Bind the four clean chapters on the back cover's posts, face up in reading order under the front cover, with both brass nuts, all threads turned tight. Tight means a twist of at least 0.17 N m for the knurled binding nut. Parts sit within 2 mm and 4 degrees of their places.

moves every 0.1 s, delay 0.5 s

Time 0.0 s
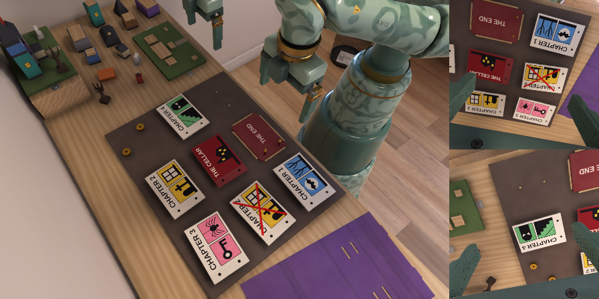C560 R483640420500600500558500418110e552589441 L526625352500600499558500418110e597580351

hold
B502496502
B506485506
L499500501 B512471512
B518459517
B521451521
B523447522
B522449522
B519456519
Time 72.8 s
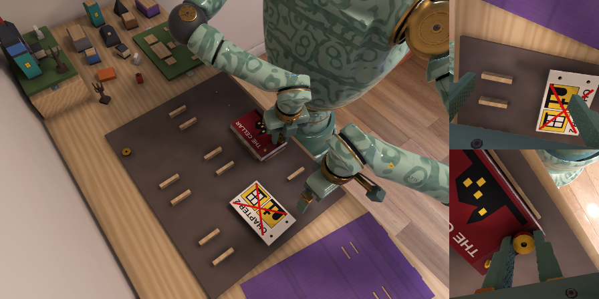C560 R537695372500600500600500503024e475618404 L553675321500600500418500442110e622632308

R499500500500508500500
R500500501500478500500
R501500501500456500500
R500499501500446500500
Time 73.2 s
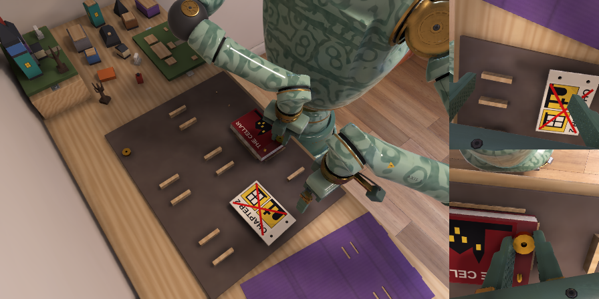C560 R537695373500600500576500435024e476615403 L553675321500600500418500442110e622632308

R500500500500444500500
R500500500500443500500e499511504
R500500500500443501500
R501500501500444501500
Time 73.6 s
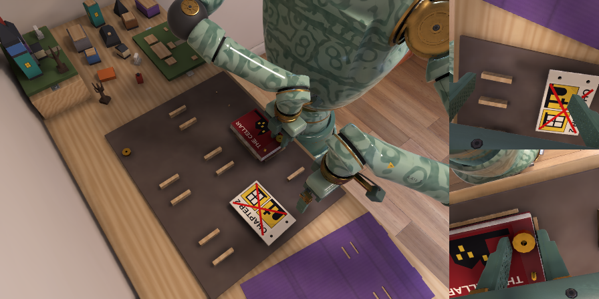C560 R537695372500600500565500424032e475615403 L553675321500600500418500442110e622632308

R501500501500444500500
R500500500500444500500e498511504
R500499500500444500500
R500499501500444500500
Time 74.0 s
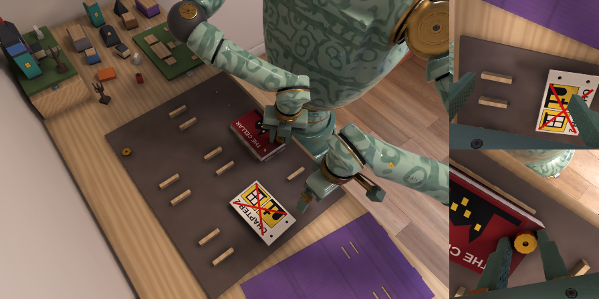C560 R537695372500600500600500496032e475618405 L553675321500600500418500442110e622632308

R500500501500444500500
R501500500500444500500
R501500500500443500500e501510504
R500500500500443500500
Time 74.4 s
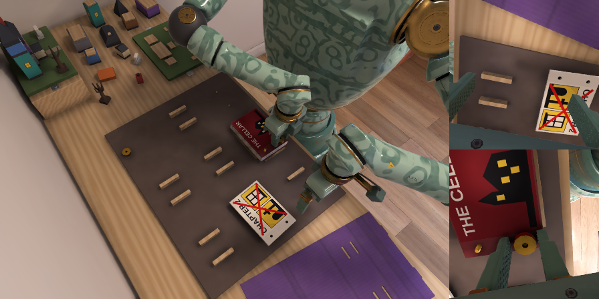C560 R537695372500600500570500572032e474622406 L553675321500600500418500442110e622632308

R500500500499444500500
R500499501499444500500
R500499501500444500500e501509503
R500500501500444500500
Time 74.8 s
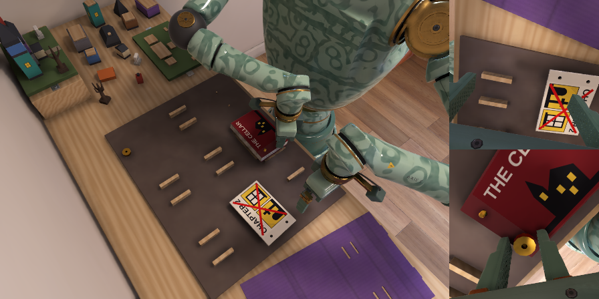C560 R537695372500600500483500599032e474626407 L553675321500600500418500442110e622632308

R500500500500444500500
R501500500500443500500
R501500500500444500500e502509504
R500500501499444500500
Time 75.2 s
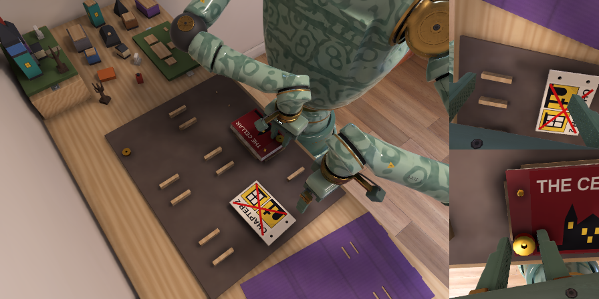C560 R537694372500600500421500561032e474629409 L553675321500600500418500442110e622632308

R500500501500444500500
R500499500500444500500
R501499500500448500500e502509503
R501500501500467500500
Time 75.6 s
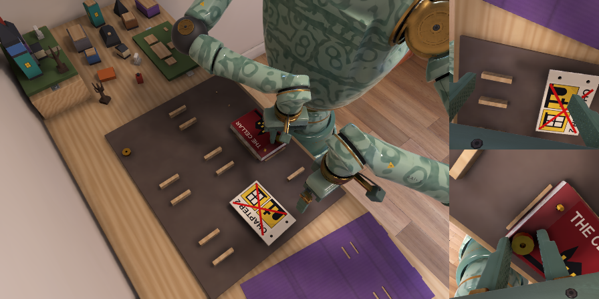C560 R537695372500600500401500483032e475632410 L553675321500600500418500442110e622632308

R500500501500487500500
hold
R500500500500501500483
hold
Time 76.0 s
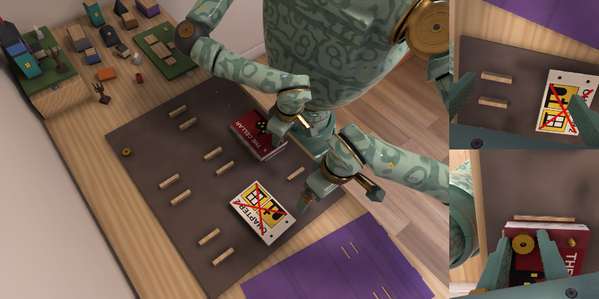C560 R537695372500600500447500415032e475635411 L553675321500600500418500442110e622632308

hold
hold
hold
hold
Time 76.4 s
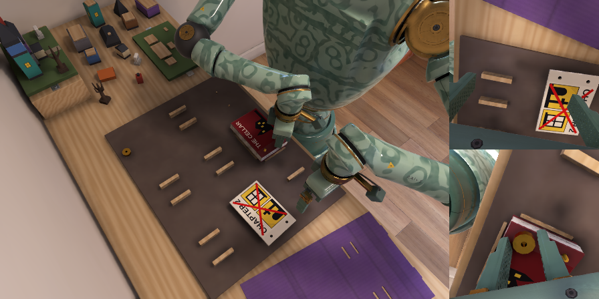C560 R537695372500600500475500403032e475637412 L553675321500600500418500442110e622632308

R500500500500523500490
R500500500500546500500
R500500500500555500500
R500500500500556500500
R500500500500557500500e499494497
R500500500500556500500
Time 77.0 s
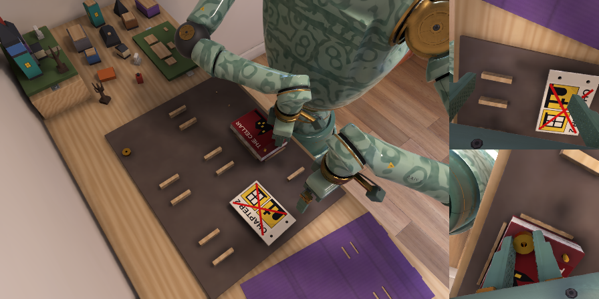C560 R537695372500600500470500405022e475637412 L553675321500600500418500442110e622632308

R499500499500556500500
R499500499500557500500
R499500499500556501500e500494498
R499500499500556501500
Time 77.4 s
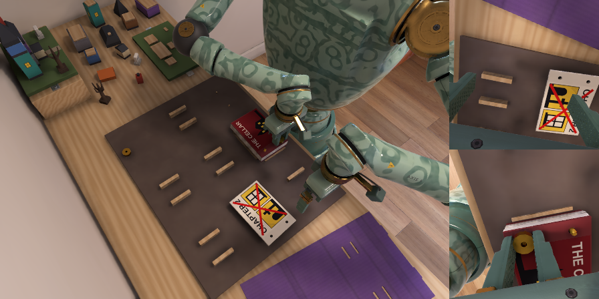C560 R537695373500600500415500447022e475634410 L553675321500600500418500442110e622632308

R498499499500557500500
R498499499500557500500
R498500500500556501500
R498500500500556501500
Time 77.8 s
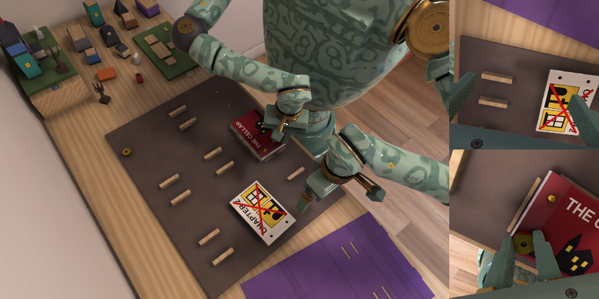C560 R537695373501600500404501528022e474630409 L553675321500600500418500442110e622632308

R498500500500556501500e500494497
R498500500500556501500
R498499500500556500500
R498499500500556500500
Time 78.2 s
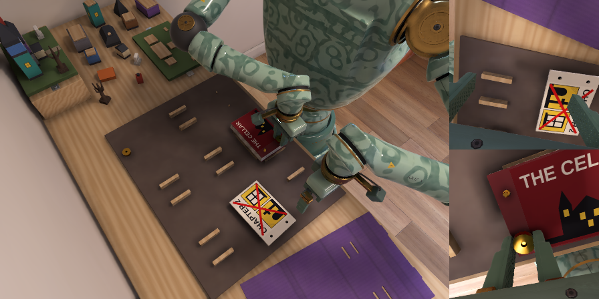C560 R537695373501600500467500594022e474626407 L553675321500600500418500442110e622632308

R498500500500556500500
R498500501500556500500
R498499501500556500500e500493498
R498499501500557500500
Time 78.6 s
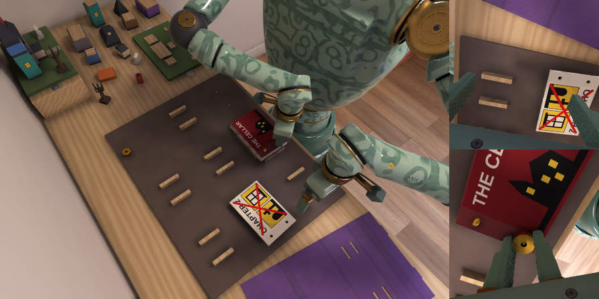C560 R537695372500600500538500592022e474624406 L553675321500600500418500442110e622632308

R499500501500557500500
R499500501500556500500
R499500500500556500500
R499499500500553500510
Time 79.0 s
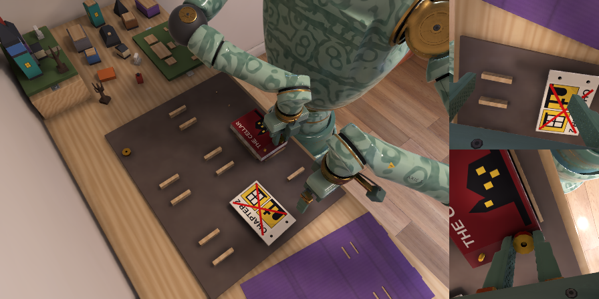C560 R537695372501600500594500534022e475620405 L553675321500600500418500442110e622632308

R499499500500533500500
R500499501500512500500
hold
R500500500500496500500e498505502
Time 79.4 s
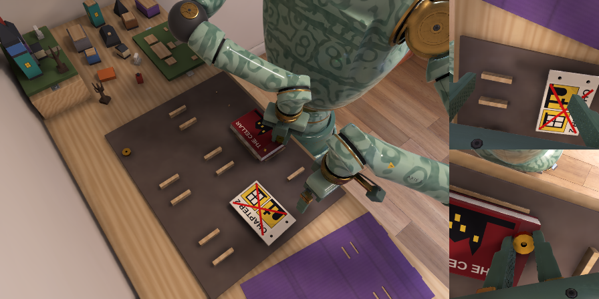C560 R537695372500600500583500444022e476615403 L553675321500600500418500442110e622632308

R500500500500476500500
R500500501500455500500
R500499501500445500500
R501500500500444500500
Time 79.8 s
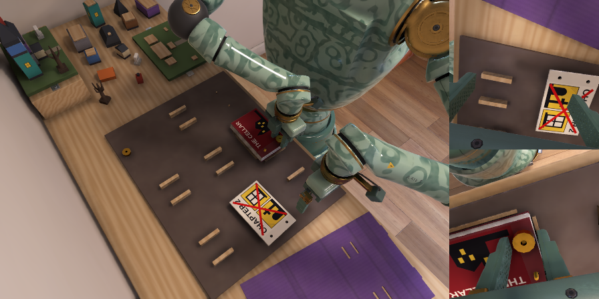C560 R537695372500600500554500416032e476613403 L553675321500600500418500442110e622632308

R500500500500444500500e499511504
R500500500500444500500
R500500500500444500500
R500500501500444501500
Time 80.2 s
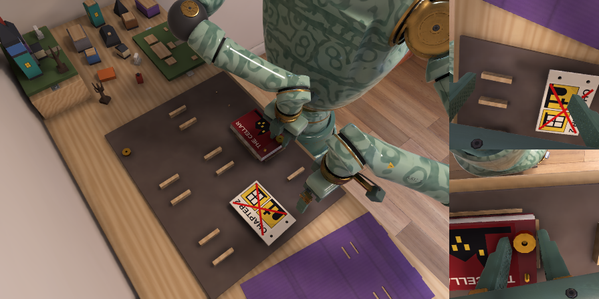C560 R537695372500600500579500439032e475616403 L553675321500600500418500442110e622632308

R500500501500444501500e500509503
R501499500500444500500
R501499500500444500500
R500500500500444500500
